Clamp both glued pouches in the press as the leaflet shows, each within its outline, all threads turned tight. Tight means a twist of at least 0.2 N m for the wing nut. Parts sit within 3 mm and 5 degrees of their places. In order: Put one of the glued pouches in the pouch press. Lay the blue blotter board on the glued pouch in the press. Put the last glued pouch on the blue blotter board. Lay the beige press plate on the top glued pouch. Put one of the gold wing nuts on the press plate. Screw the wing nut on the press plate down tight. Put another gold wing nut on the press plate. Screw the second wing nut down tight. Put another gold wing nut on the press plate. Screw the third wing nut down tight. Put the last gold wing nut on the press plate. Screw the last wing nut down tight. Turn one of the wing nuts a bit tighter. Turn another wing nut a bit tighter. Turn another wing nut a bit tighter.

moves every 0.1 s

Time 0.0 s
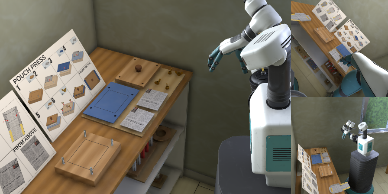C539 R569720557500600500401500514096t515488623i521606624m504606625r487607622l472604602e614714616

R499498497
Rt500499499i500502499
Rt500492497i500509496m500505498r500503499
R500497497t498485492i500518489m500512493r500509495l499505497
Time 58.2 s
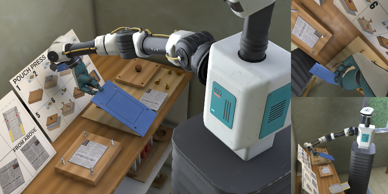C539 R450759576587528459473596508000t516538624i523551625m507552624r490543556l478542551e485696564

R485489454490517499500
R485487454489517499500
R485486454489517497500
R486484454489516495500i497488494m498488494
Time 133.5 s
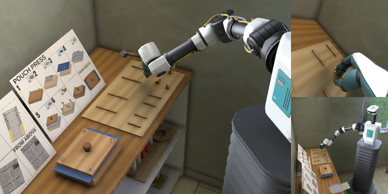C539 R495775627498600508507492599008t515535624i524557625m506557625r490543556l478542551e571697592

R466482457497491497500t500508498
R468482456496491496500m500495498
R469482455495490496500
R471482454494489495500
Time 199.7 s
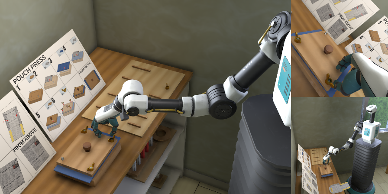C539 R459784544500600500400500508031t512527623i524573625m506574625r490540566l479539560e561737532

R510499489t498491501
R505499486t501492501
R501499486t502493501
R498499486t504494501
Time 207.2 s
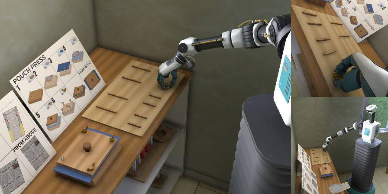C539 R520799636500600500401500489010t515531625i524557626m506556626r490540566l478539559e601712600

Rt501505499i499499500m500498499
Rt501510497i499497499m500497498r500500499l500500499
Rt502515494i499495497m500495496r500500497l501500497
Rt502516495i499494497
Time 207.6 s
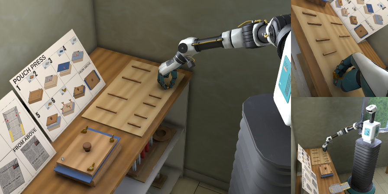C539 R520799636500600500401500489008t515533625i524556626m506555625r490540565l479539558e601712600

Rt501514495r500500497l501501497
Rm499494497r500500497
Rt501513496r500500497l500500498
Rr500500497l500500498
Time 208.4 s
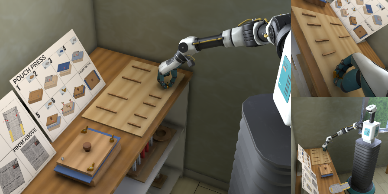C539 R520796636500600500401500489007t515534624i524556625m506555625r490541558l479541553e602709601

R497468496500498500500r499501499l500501498
R486466489500493500500
R474466481500488500500
R464470474501484500500r500502499
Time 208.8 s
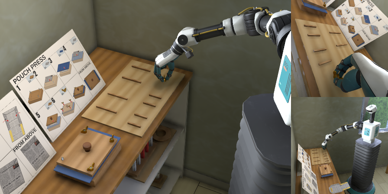C539 R514784632500600500402500480007t515534624i524556625m506555625r490541557l478542551e602700606

R460475470501482500500
R462480467501481500500
R465481466501481500500
R468483464501481500500
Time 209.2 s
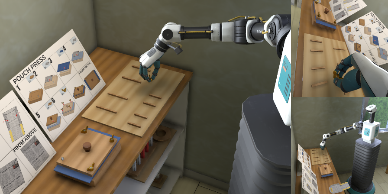C539 R499775620500600502411501454007t515534624i524556625m506555625r490543556l478542551e591709600

R470484462500481500500
R473487461500481500500
R474488461499481500500
R476491463499482499500
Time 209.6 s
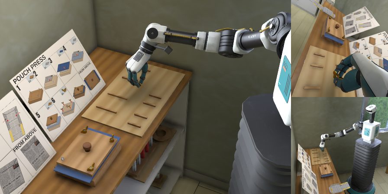C539 R487770604499600502427500432007t515534624i524556625m506555625r490543556l478542551e576716590

R478492466499483499500
R484495473499486499500
R490497480499489498500
R497499489500494499500
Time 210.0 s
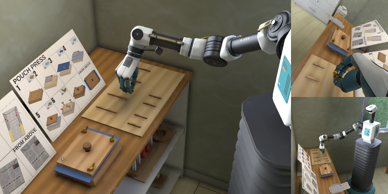C539 R479769592501600500443501418007t515534624i524556625m506555625r490543556l478542551e562717580

hold
R502498500
R501497500500500500500
R501498499
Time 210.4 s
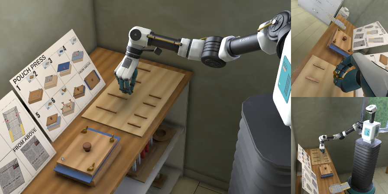C539 R479769592501600500444501417007t515534624i524556625m506555625r490543556l478542551e561717579

hold
hold
hold
hold
R503498500t500512496i498493497
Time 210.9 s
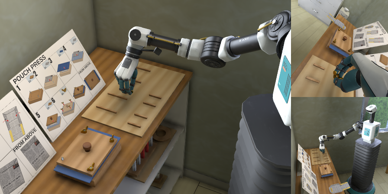C539 R479769592501600500445501417007t515534624i524556625m506555625r490543556l478542551e561717579

hold
hold
hold
B502499505
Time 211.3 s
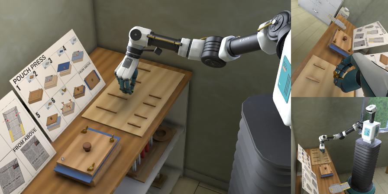C539 R479769592501600500445501417007t515534624i524556625m506555625r490543556l478542551e561717579

B508495519
B515490537
B521487549
B522487550
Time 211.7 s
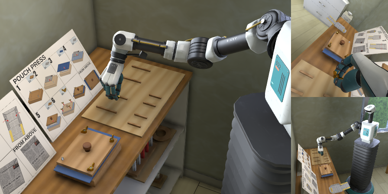C539 R462769580501600500454501411007t515534624i524556625m506555625r490543556l478542551e547717577

B518489542
B510493525
B505496514
B507493521
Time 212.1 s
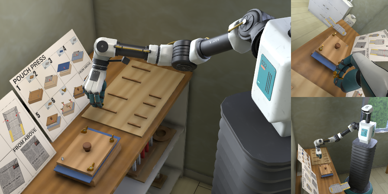C539 R450769571501600501461501408007t515534624i524556625m506555625r490543556l478542551e535717575

B513488538
B518483550
B518483550
B515486540
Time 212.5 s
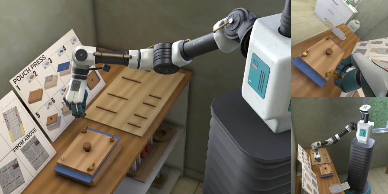C539 R431770555502600500474501404007t515534624i524556625m506555625r490543556l478542551e515716569

B509492523
B505495514
B506492523
B511485539
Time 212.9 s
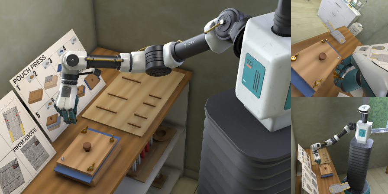C539 R426767545500600501481501402007t515534624i524556625m506555625r490543556l478542551e507717567

B514480549
B515479550
B512484539
B507491521
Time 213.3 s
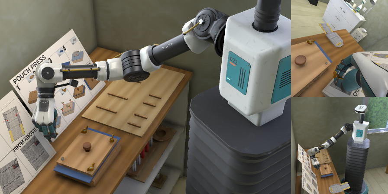C539 R409770530502600501493501400007t515534624i524556625m506555625r490543556l478542551e489717559

hold
hold
hold
hold
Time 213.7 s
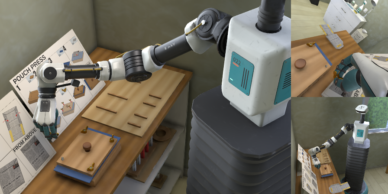C539 R412768528500600501493501400007t515534624i524556625m506555625r490543556l478542551e489717559

hold
hold
hold
hold
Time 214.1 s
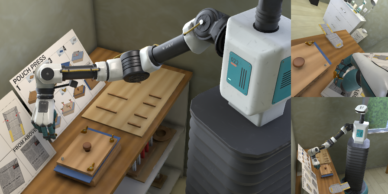C539 R410769529501600501493501400007t515534624i524556625m506555625r490543556l478542551e488717558

hold
R506501494500496500500
R510507487500492500500
R514513480500488501500
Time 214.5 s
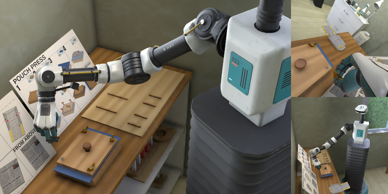C539 R413771525501600501501501400007t515534624i524556625m506555625r490543556l478542551e488718556

R518515478500486501500
R517514480499488501500
R514510485499491501500
R509505492500495500500
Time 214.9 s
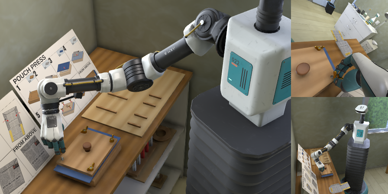C539 R419777518499600500517500401007t515534624i524556625m506555625r490543556l478542551e490721551

R504500497500498500500
R502498499
hold
hold
